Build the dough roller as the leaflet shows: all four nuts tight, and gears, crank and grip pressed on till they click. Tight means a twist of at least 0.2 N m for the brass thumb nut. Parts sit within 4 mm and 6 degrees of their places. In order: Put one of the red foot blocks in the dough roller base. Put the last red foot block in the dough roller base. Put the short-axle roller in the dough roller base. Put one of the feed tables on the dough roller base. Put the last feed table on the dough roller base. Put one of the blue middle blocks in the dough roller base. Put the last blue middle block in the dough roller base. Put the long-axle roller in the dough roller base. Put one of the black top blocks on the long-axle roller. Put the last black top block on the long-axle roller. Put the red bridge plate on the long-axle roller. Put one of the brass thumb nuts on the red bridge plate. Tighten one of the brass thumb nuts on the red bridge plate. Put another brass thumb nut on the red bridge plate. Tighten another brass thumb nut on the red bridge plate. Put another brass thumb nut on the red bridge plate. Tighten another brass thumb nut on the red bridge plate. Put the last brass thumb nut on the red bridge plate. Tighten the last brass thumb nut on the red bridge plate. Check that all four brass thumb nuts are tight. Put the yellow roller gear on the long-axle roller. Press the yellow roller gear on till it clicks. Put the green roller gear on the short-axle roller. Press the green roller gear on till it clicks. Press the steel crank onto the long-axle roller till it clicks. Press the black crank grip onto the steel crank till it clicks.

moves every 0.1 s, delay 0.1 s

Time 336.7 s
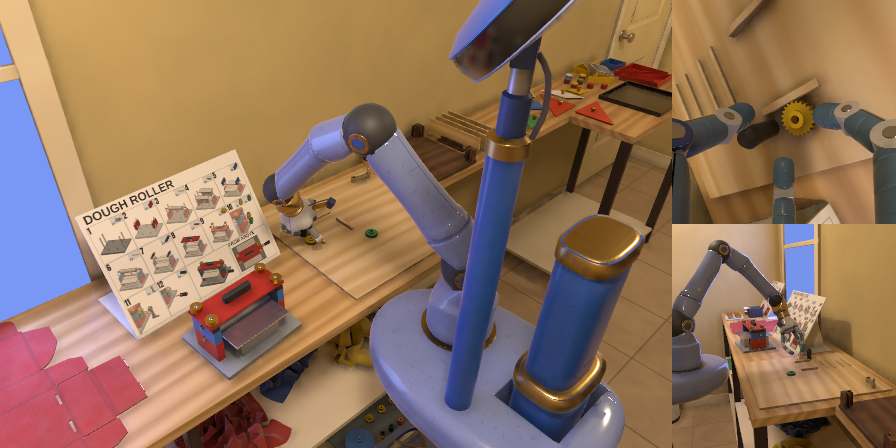C535 R478713541522582553469557424050t500467647i528517647m471516646e513608471

hold
hold
R502504505
R504509510
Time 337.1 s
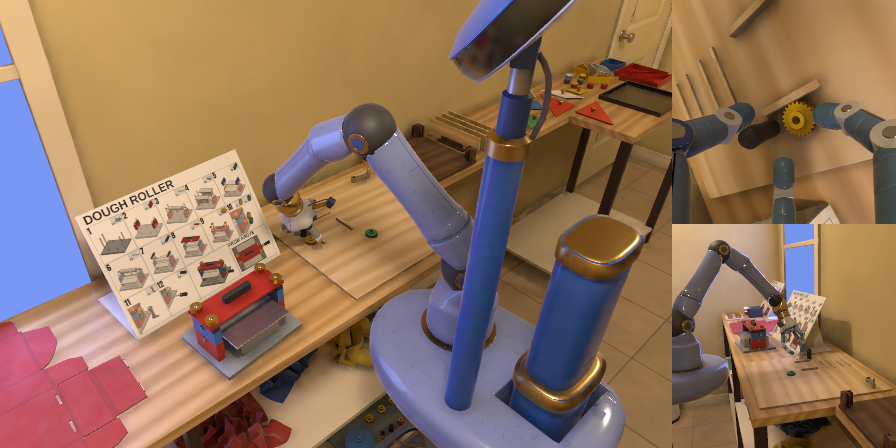C535 R478713541522582553469557424050t500467647i528517647m471516646e513607471

R504513510
R503514508
R502512504
R500510501t500504500i497498500m502499500
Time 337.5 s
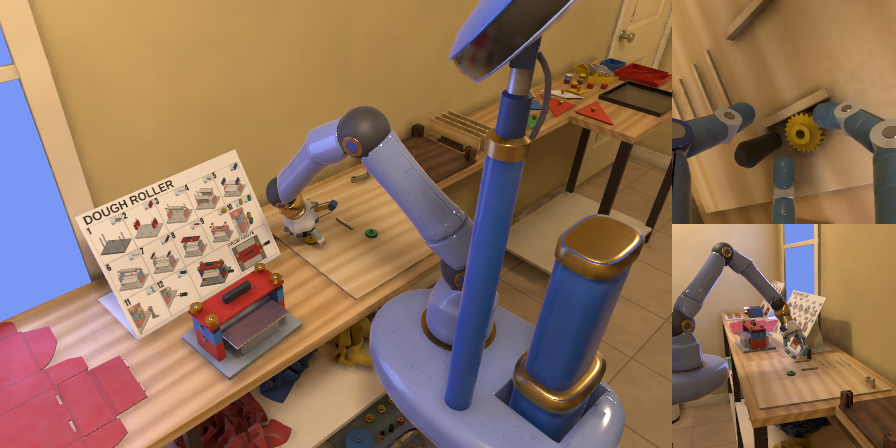C535 R480718545522582553469557424050t500467647i528517647m471516646e511610473

R500506500t500509500i492495500m507496500
R500504500t500509500m508496500
Rt500504499i495498499m505497499
Rt500508497i490495496m509495497
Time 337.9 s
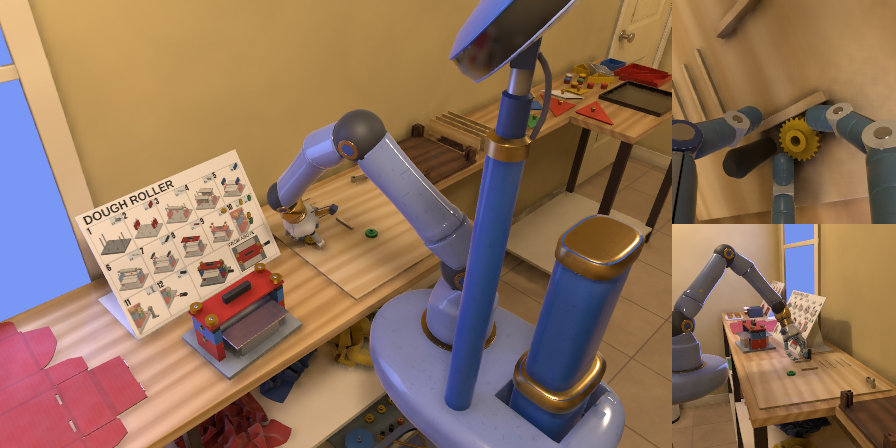C535 R480721545522582553469557424036t500474647i523512647m476513646e509612474

Rt500509496i488495495m511495495
Rm511495496
R500499500t500503499i490496496
hold
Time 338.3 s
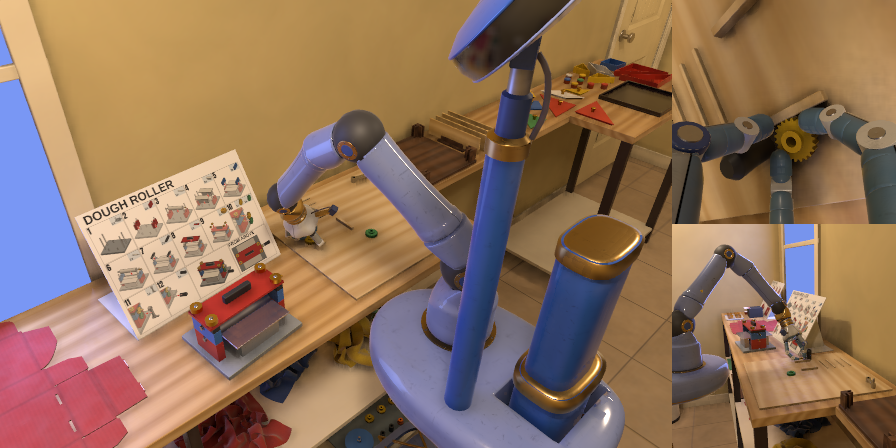C535 R480721545522582553469557424025t500484643i520509645m478509645e509612474

hold
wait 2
R501499501
R501497501
R500495500
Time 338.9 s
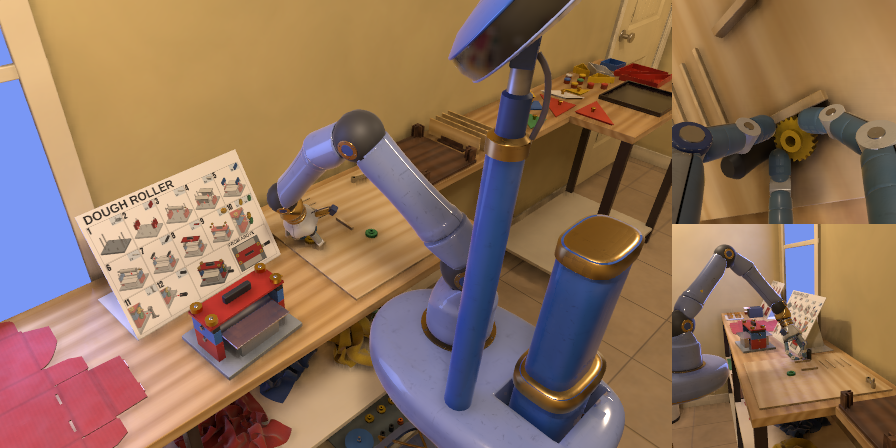C535 R480721545522582553469557424024t500484643i520509645m479508645e509612474

R500492500
R500490500
R500486500
R500484500
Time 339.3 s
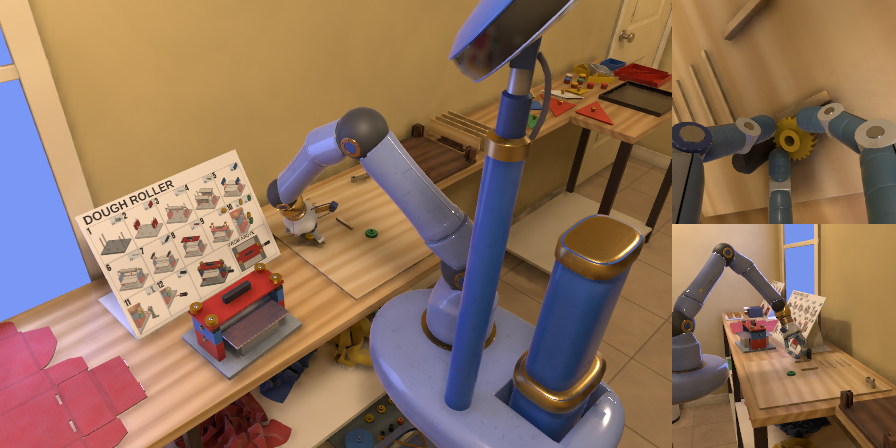C535 R480718545522582553469557424024t500484643i520507645m479508645e511610474

R500487500
R500492500
R500496500
hold
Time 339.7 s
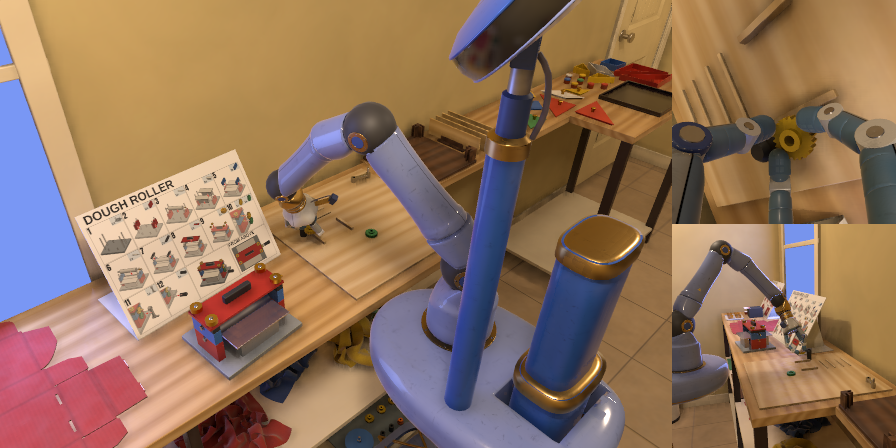C535 R480713545522582553469557424024t500484643i520507645m479508645e513608473

hold
hold
R500489496496501503500
R500478489491502507500
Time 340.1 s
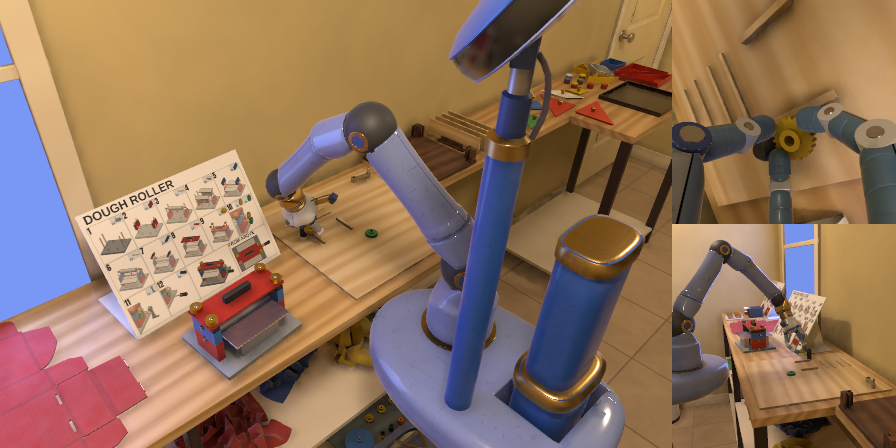C535 R480712545522582552468557424024t500484643i520507645m479508645e514608473

R501475479483505514500
R500479470475507519500
R500484465469509522500
R500488463466509522500
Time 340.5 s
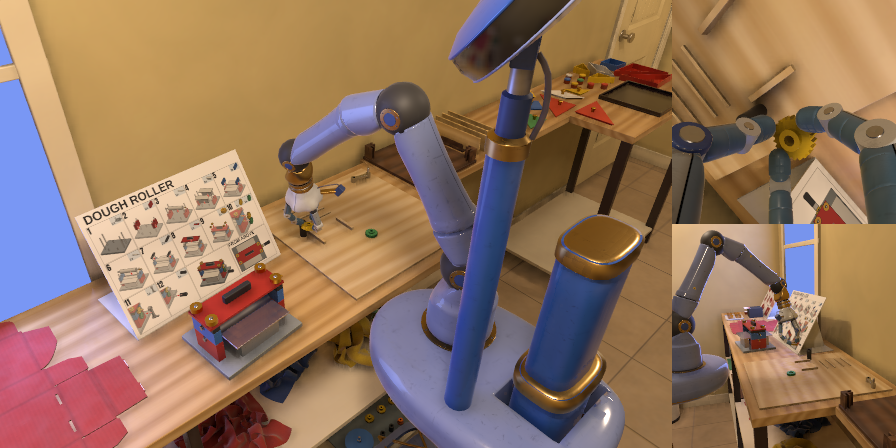C535 R479703534505596526453525416024t500484643i520507645m479508645e528599475

R499490462465510521500
R498491463464510520500
R498492462463509519500
R498493462462509518500e506505520
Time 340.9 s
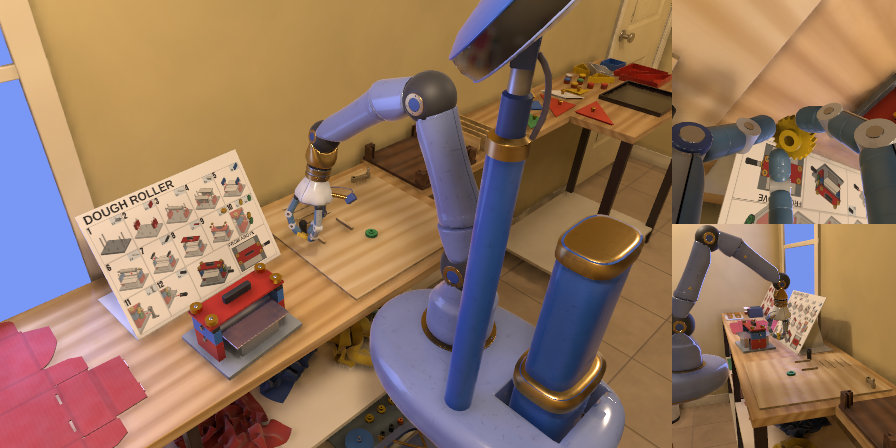C535 R478699516477595478441469425024t500484643i520507645m479508645e540596480

R498494462462508517500
R496495464464507515500
R493500466470505512500
R489506470478503508500
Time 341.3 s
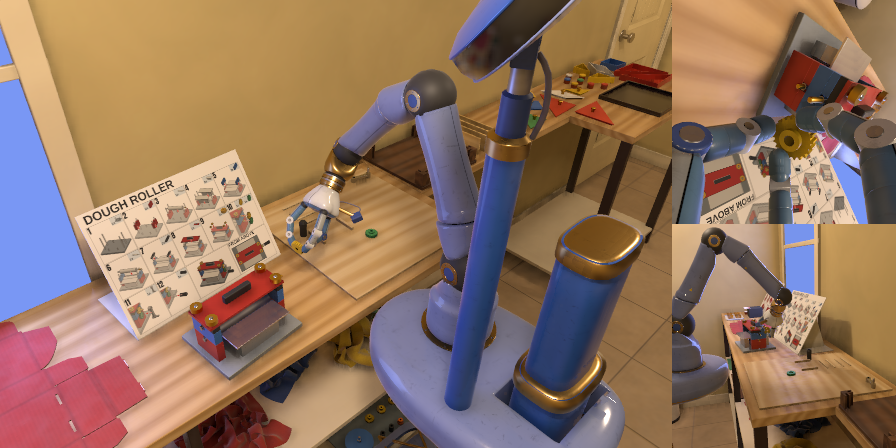C535 R476696499455566440446426460024t500484643i520507645m479508645e542599489

R488510476487501505500
R490510484
R495506491
R498502497
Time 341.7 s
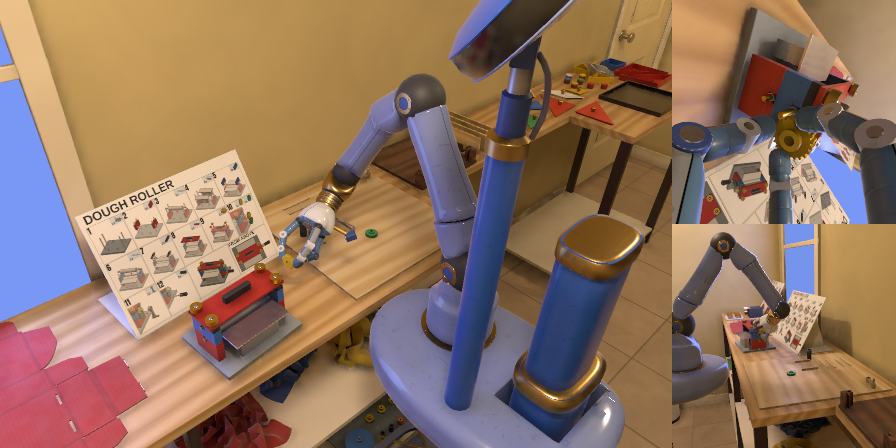C535 R472699490450553431450418473024t500484643i520507645m479508645e539603496

hold
hold
R499507499499501500500
R498514498
R496516497500501500500
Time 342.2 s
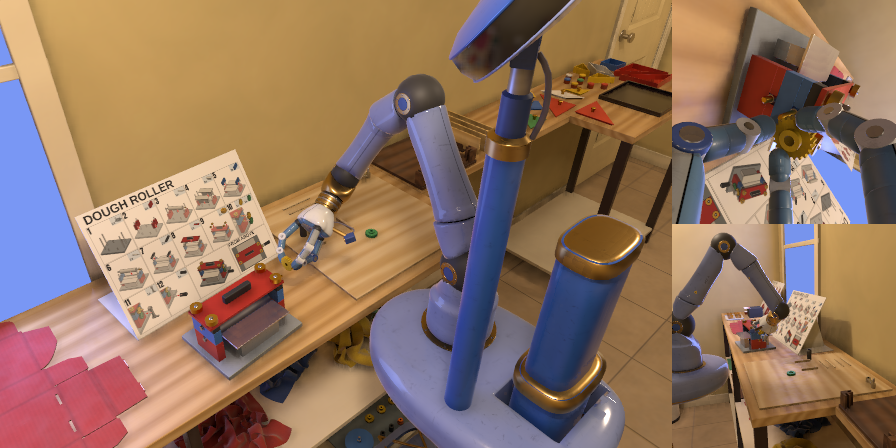C535 R472701490450552431450417473024t500484643i520507645m479508645e538604496

R495512496500502500500
R496507495
R497502496
R497500497
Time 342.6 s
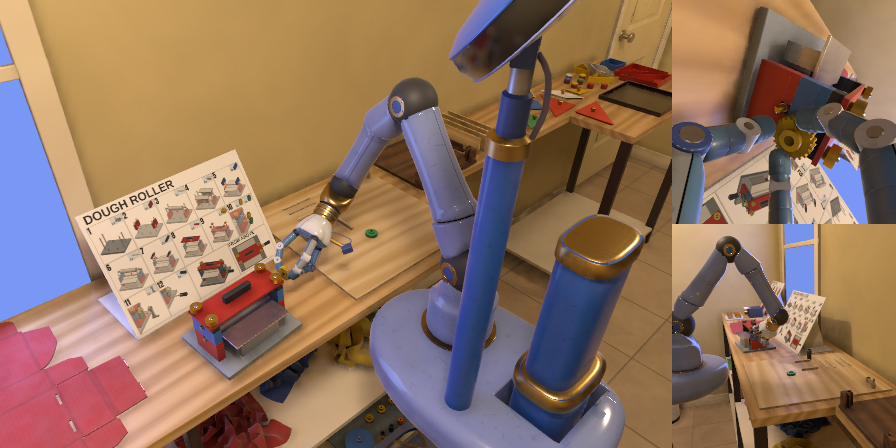C535 R470706488449552432450417475024t500484643i520507645m479508645e536606499

R497499497
R497500497
R497500496
R497500496
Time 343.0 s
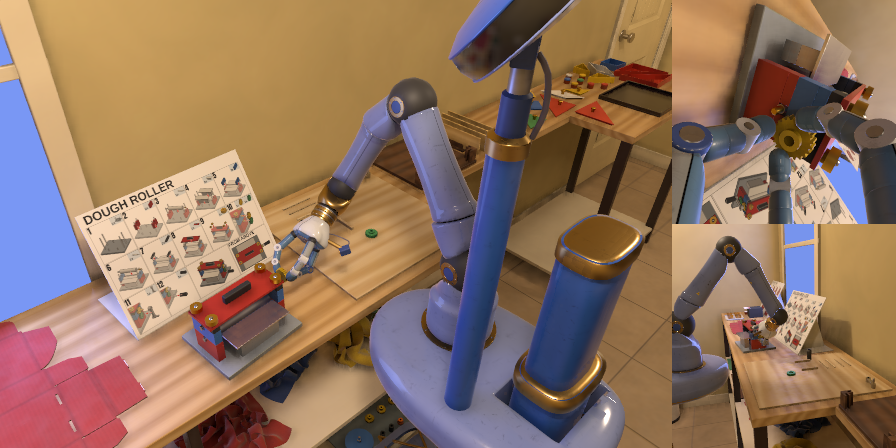C535 R468706487449552432450417475024t500484643i520507645m479508645e535606499

R496499496
R496499496
R496500496
R496500495
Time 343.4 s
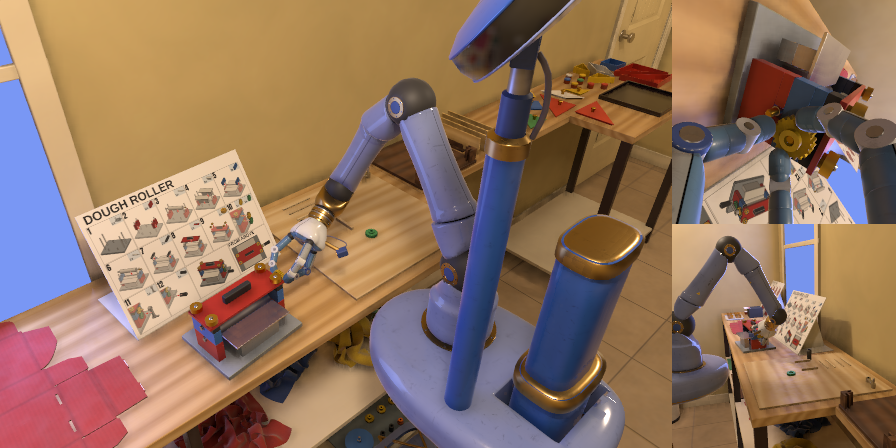C535 R467706485449552432450417475024t500484643i520507645m479508645e535606498

R496500495
R496499495
R496500496
R497500498
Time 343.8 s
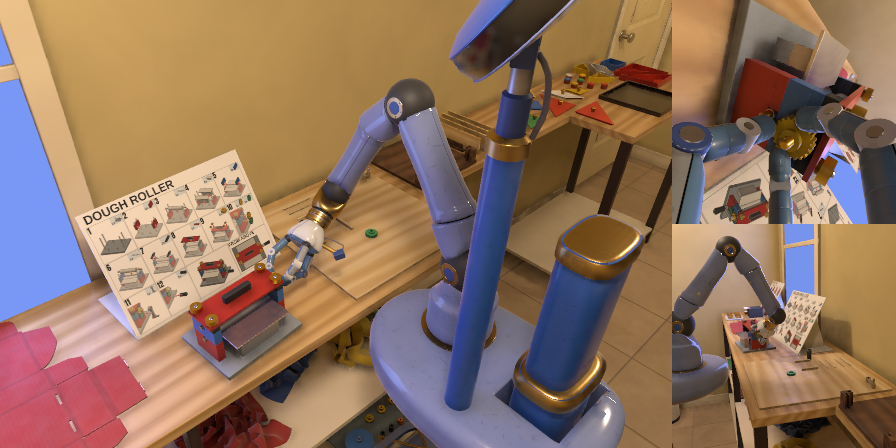C535 R465706483449552432450417475024t500484643i520507645m479508645e534606498

hold
hold
Ri491498497
Rt500496501i494501498m506500498
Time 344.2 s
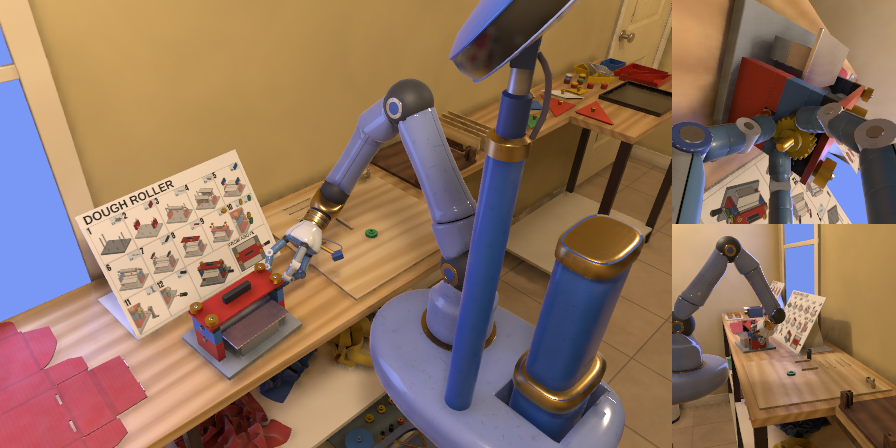C535 R464706482449552432450417475024t500484643i520507645m479508645e534606497

Rt500490502i502505500m499504500
Rt500486503i506507501m495507501
Ri506508501m494507501
Ri505506501m495506501
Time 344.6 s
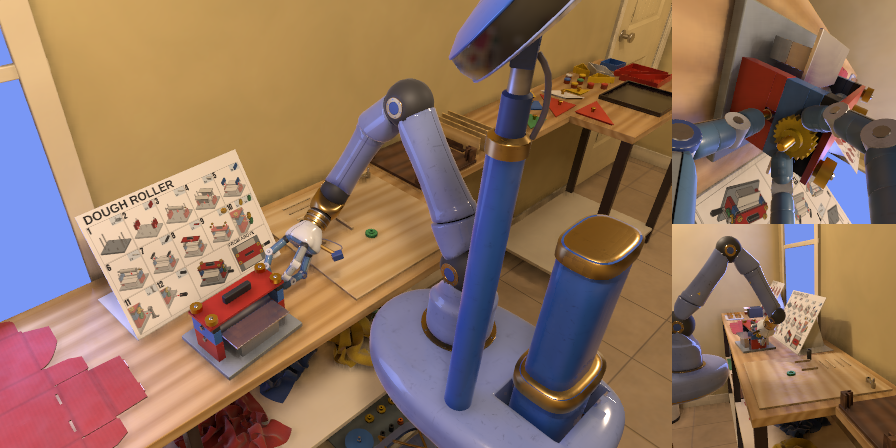C535 R464706482449552432450417475038t500473646i524512646m476513646e534606497

R501500500501499500500i503504501m498502501
R504500504502497498500i503504501
R507500508503495497500t500502500i499501501m502499500
R507500508t500508500i493496500m507496500
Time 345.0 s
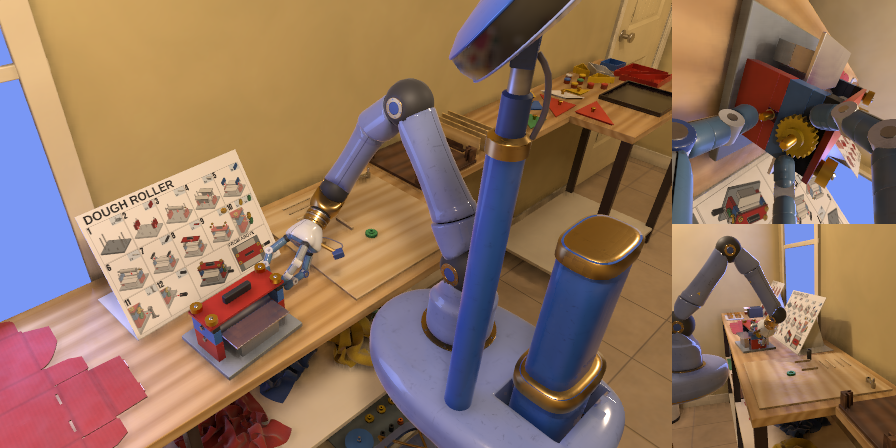C535 R465706484452554431449419472046t500469646i527516646m473516647e534606497

R505500505t500512500i490494500m510494500
Rt500511500i490494500m510494500
R500500500t500506498i492495497m508495497
Rt500501500i499499500m502499500
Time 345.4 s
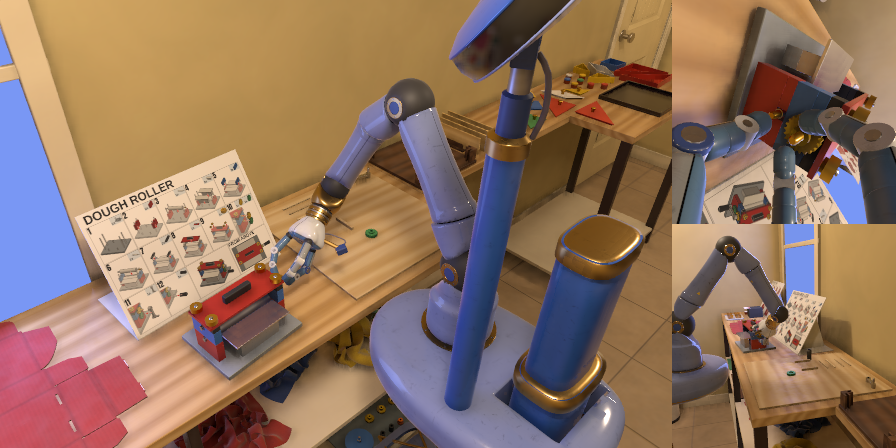C535 R467706485453555431449419470023t500482646i517510647m483510647e534606497

Rt500502500i497498499m503498499
R500500499t500511495i487492493m514492493
R499500499t500501501i500500501m500500501
R499499499t500503499i496498498m504498498
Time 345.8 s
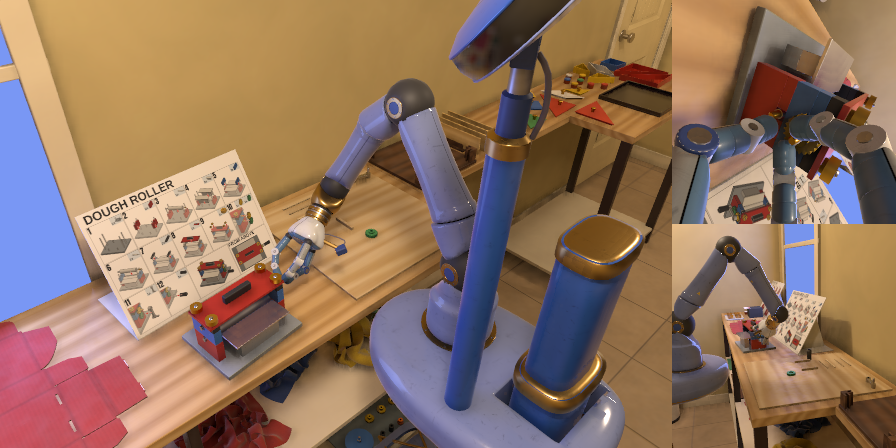C535 R467706485453555431449419470006t500489644i510505643m490505643e534606497

R498499498t500495503i505504504m495504503
R498500497
R498500497m496503503
R498500498m498501501
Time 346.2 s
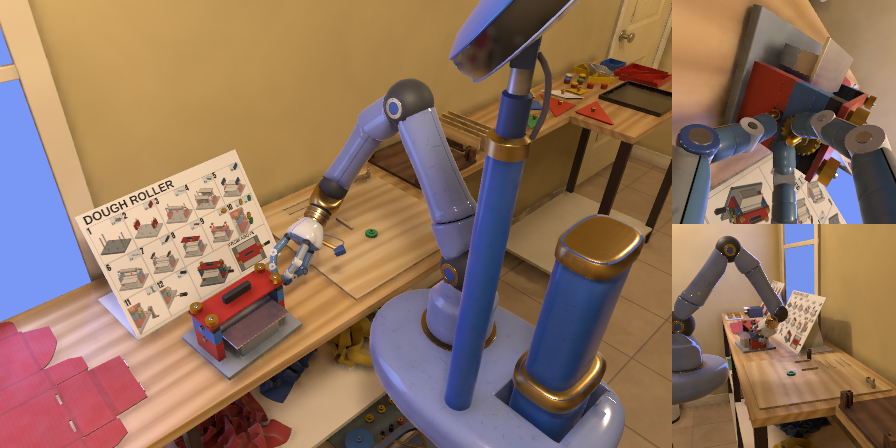C535 R466706484453555431449419470016t500484646i514508647m486508646e534606497

R498500498t500499500
R498500498i500500499
R498500497
R497500497m500501500
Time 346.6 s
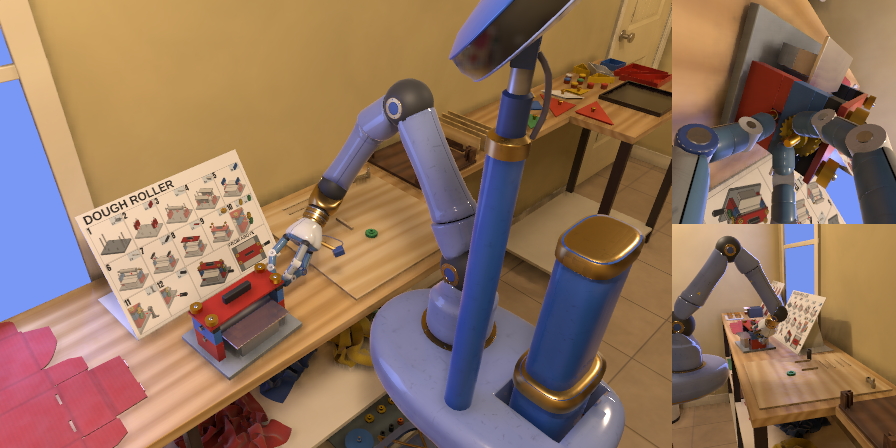C535 R466706484453555431449419470017t500483646i515507646m485508646e533606497

R497500497
Ri500502501
Rm499502501
R500500499i500503501
R501500501t500496500i503506502m496505502
R503500503t500491500i509509501m490509501
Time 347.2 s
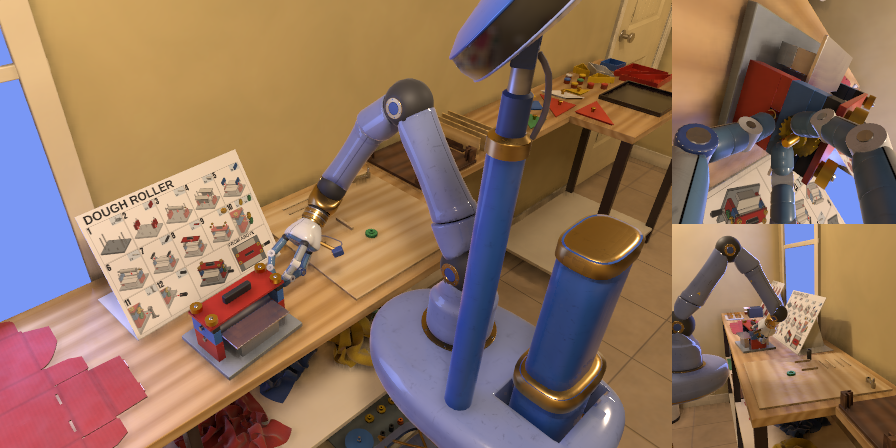C535 R465706483453555431449419470016t500483646i514507646m486507646e533606497

R504500504t500487500i516512501m484512501
Ri516511500m484511500
Rt500494500i507503500m494503500
Ri500498500m500498500
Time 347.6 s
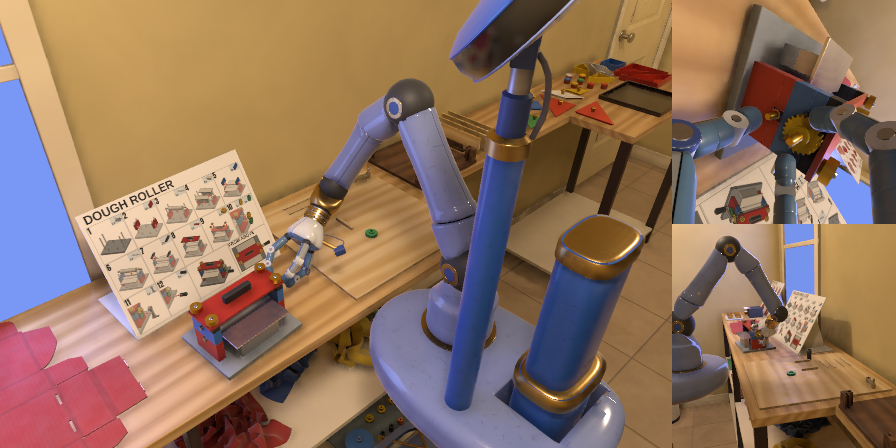C535 R466706484453555431449419470047t500471647i527518647m472518647e534606497

Rm503497500
hold
hold
Rm501499500
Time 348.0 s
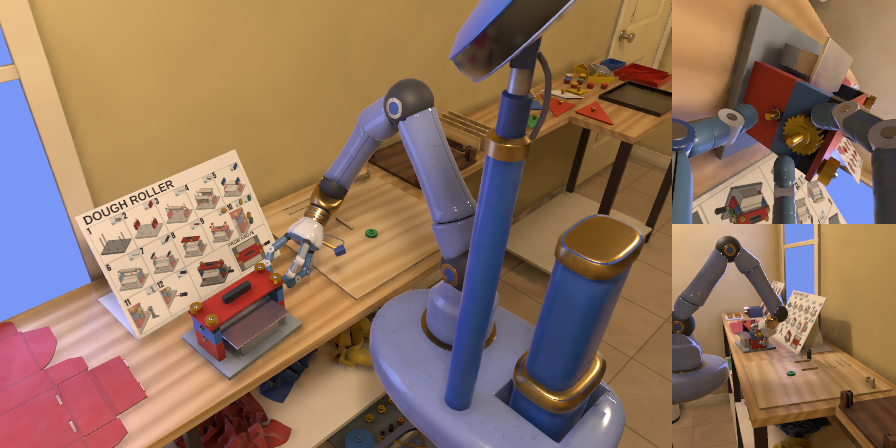C535 R466706485453555431449419470046t500469647i527516647m473516647e534606497

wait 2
R498501497
R496503494t500503500i497498500m503498500
R495502494t500508500i495497500m505497500
R496501496t500505500
R497500497t500505500i495497500m505497500
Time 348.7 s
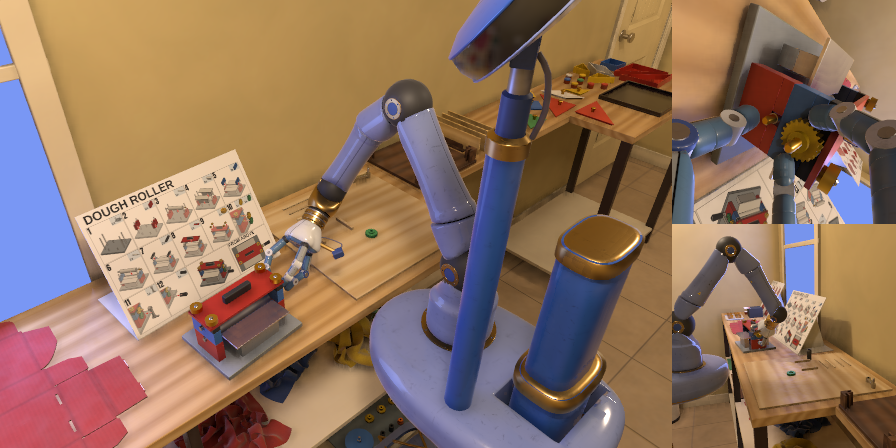C535 R465707483454555431449419470040t500472647i525514647m476514647e533606497

Rt500504500i495497500m505497500
Rt500502499i497499499m503499499
Rt500504498i494497497m507497497
Rt500506497i490495495m511495495
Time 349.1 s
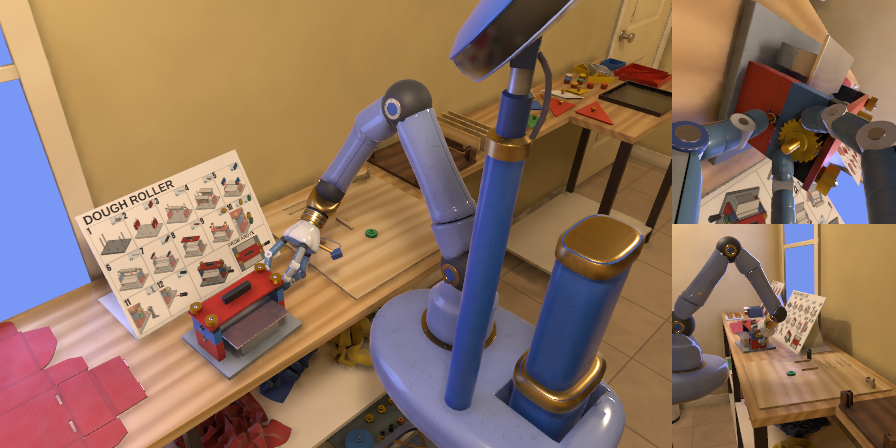C535 R464707482453555431449419470031t500478646i521511647m478511647e533606497

Ri490495495m511495495
Ri490496496
hold
R501500501
R502500501
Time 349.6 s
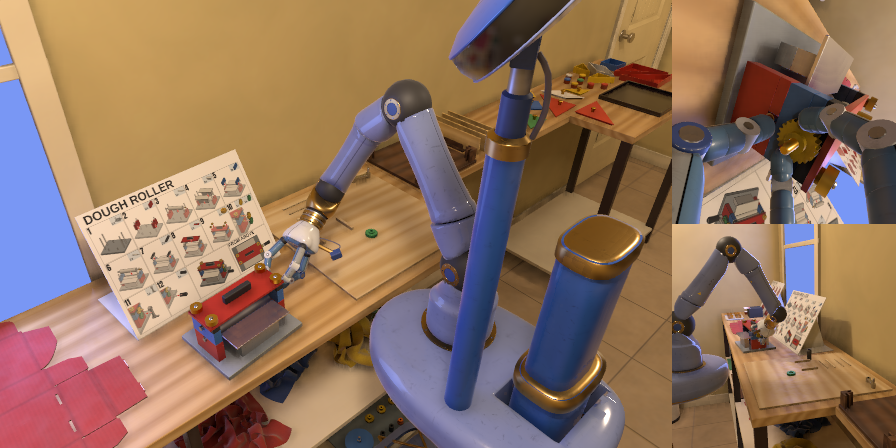C535 R464707482453555431449419470025t500484643i521509645m479509646e533606497

R502500502
R502500502
R502500503
R503500503
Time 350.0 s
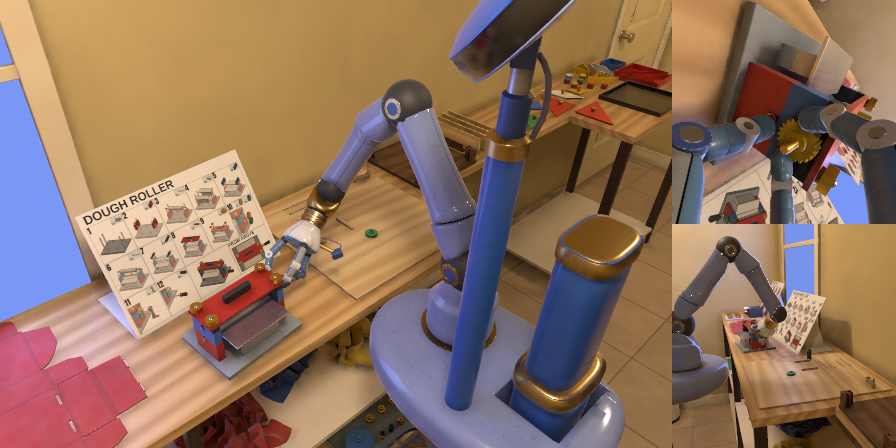C535 R465707482453555431449419470025t500484643i521509646m480509646e533606497

R503500503
R502500502t500502500i490497497m509497497
hold
hold
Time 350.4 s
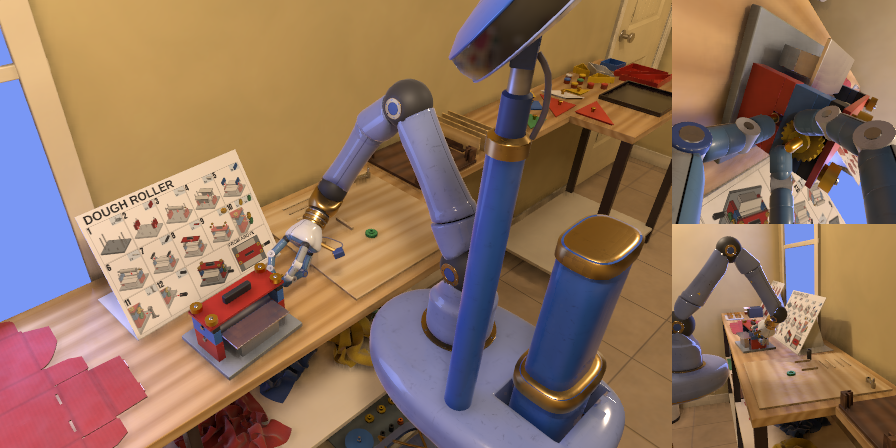C535 R466707483453555431449419470019t500484643i517507645m483507644e533606497

Rt500497501i496501499m504501499
Rt500489503i504505501m496505501
Rt500485503i509508502m491508502
Rt500488502i510508502m490509502
